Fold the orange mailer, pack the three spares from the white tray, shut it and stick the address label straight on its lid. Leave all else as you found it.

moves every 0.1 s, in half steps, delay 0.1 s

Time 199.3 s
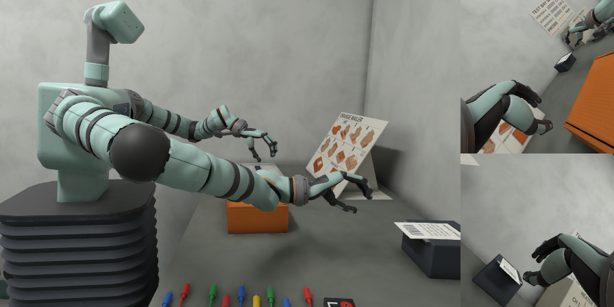C513 R571566399582557493557418495029t513519604i518560606m504560606e465529361 L530560492538591481419542540037t513485605i517436605m504436605e463550574

R569564492e545552565
R540538499
R509512501
hold
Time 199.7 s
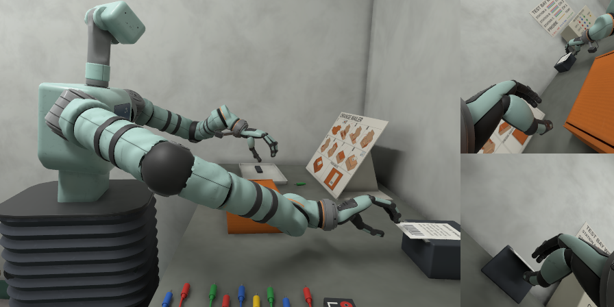C513 R583577397581558493558418495029t513519604i518560606m504560606e473538372 L530560492538591481419542540037t513485605i517436605m504436605e463551574

hold
R516502499t500501500i500499500m500499500
R533508499
R532504500m500498500
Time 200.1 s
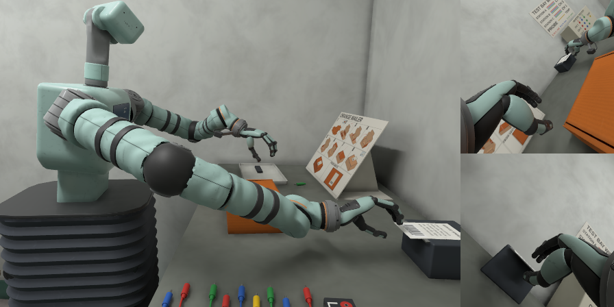C513 R586578396581558493557418495028t513519604i518559606m504560606e475540376 L530560492538591481419542540037t513485605i517436605m504436605e463551574

R526498498i500499500
R523496499t500501500
R519494501
R510494500
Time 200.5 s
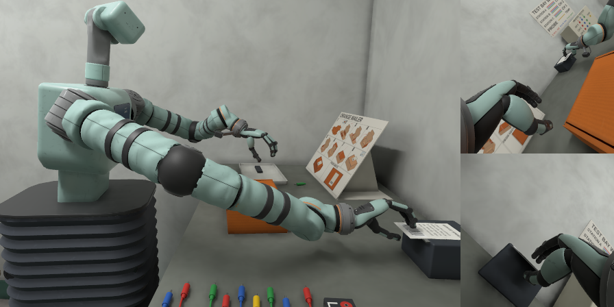C513 R592579396581558493557418495026t513520604i518558605m504558606e478542382 L530560492538591481419542540037t513485605i517436605m504436605e463551574

hold
hold
Rt500503500i500497500m500497500
Rt500503499i500497499m500498499
Rt501510498i500493499m500496499
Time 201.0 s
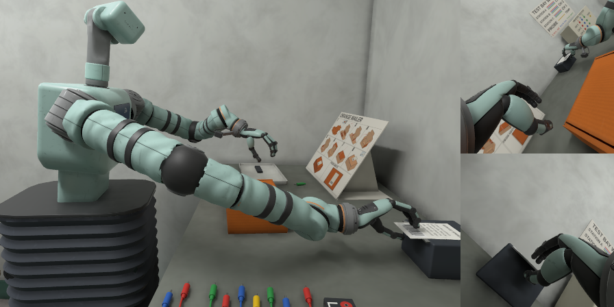C513 R593579396581558493557418495023t513521604i518557606m504557606e479542383 L530560492538591481419542540037t513485605i517436605m504436605e463551574

Rt500502500i500498500m500499500
Rt500505499i500496499m500497499
Rt499499501i500500501m500498500
Rt500503499i500497499
R497494500t500498501i500501501
Rt500502500i500498500
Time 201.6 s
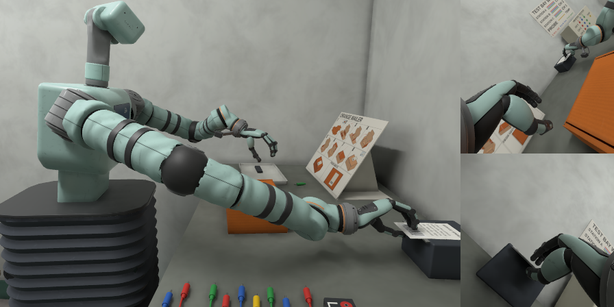C513 R593578396581558493557418495012t513527604i518551605m504553605e479542383 L530560492538591481419542540037t513485605i517436605m504436605e463551574

Rt501508498i500495498m500497499
Rt500500501i500499500m499500500
Rt500505499i500496499m500498500
Rt499497501i500502501
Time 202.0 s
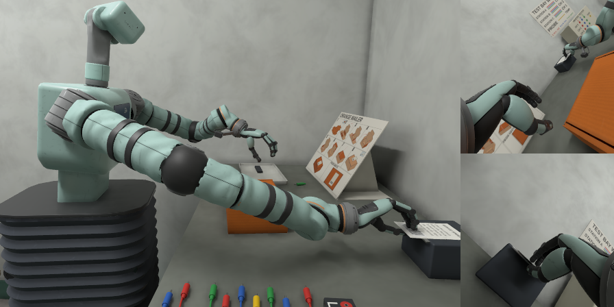C513 R593578396581558493557418495008t513530604i518549605m503552605e479542383 L530560492538591481419542540037t513485605i517436605m504436605e463551574

Rt500504499i500498500
R498494503t500499501i500501501
Rt500501500
Rt500507498i500495498m500497499
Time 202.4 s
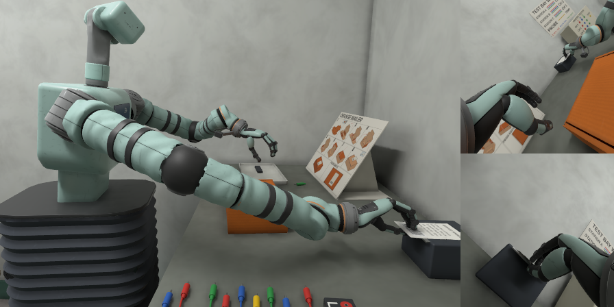C513 R593578396581558493557418495006t513531604i518549605m504550605e479542383 L530560492538591481419542540037t513485605i517436605m504436605e463551574

Rt500499500i500499500m500501500
Rt500505499i500496499m500499500
Rt501510496i499492497m500497499
Rt502517493i499489495m500495498
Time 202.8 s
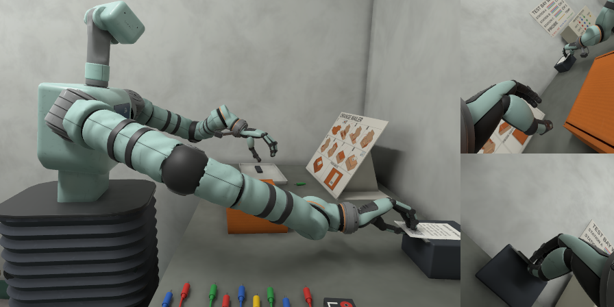C513 R593578396581558493557418495001t513534603i518547605m504549604e479542383 L530560492538591481419542540037t513485605i517436605m504436605e463551574

R497496500t502514494i499489495
Rt502514494i499488495m500496498
hold
hold
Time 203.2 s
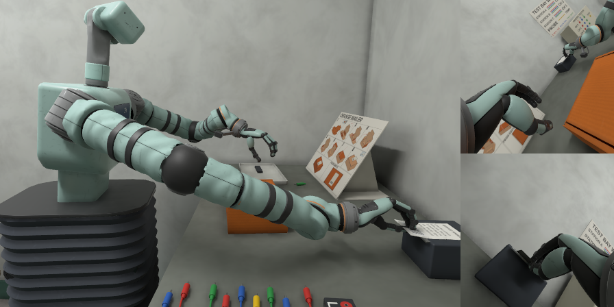C513 R593578396582557493557418495000t513537602i517546604m504548604e479542383 L530560492538591481419542540037t513485605i517436605m504436605e463551574

R500484500t501509496i500491497m500497499
R503472500t501506498i501493498m500498500
R506462499t501504499i501495498m500499500
R507456500t500502499i500496498m500501500
